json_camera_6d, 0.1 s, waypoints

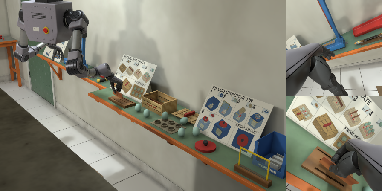R -200 -29 2439, -1 93 36, 78 -22 58, 0, tips 15 40 124, 21 55 125, 5 54 125, -11 40 61, -27 38 55. L -756 -333 2942, 0 93 37, -45 32 -83, 96, tips 15 12 123, 26 -105 124, 5 -106 125, -16 -106 122, -40 -102 103. Base. Camera 956, 0 -93 -37
{"right": {"position": [-0.200, -0.029, 2.439], "rotation": [-0.623, -0.290, 0.726, 0.782, -0.219, 0.584], "gripper": 0.000, "thumb": [0.015, 0.040, 0.124], "index": [0.021, 0.055, 0.125], "middle": [0.005, 0.054, 0.125], "ring": [-0.011, 0.040, 0.061], "little": [-0.027, 0.038, 0.055]}, "left": {"position": [-0.756, -0.333, 2.942], "rotation": [0.891, 0.171, -0.421, -0.454, 0.325, -0.830], "gripper": 0.096, "thumb": [0.015, 0.012, 0.123], "index": [0.026, -0.105, 0.124], "middle": [0.005, -0.106, 0.125], "ring": [-0.016, -0.106, 0.122], "little": [-0.040, -0.102, 0.103]}, "base": [0.000, 0.000, 0.000]}

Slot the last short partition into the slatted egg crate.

{"right": {"position": [-0.161, -0.115, 2.487], "rotation": [-0.617, -0.290, 0.731, 0.787, -0.224, 0.575], "gripper": 0.000, "thumb": [0.017, 0.056, 0.118], "index": [0.020, 0.046, 0.122], "middle": [0.005, 0.045, 0.122], "ring": [-0.011, 0.041, 0.057], "little": [-0.027, 0.038, 0.053]}, "left": {"position": [-0.755, -0.334, 2.943], "rotation": [0.891, 0.171, -0.421, -0.454, 0.326, -0.829], "gripper": 0.096, "thumb": [0.015, 0.012, 0.123], "index": [0.026, -0.105, 0.124], "middle": [0.005, -0.106, 0.125], "ring": [-0.016, -0.106, 0.122], "little": [-0.040, -0.102, 0.103]}, "base": [0.000, 0.000, 0.000]}
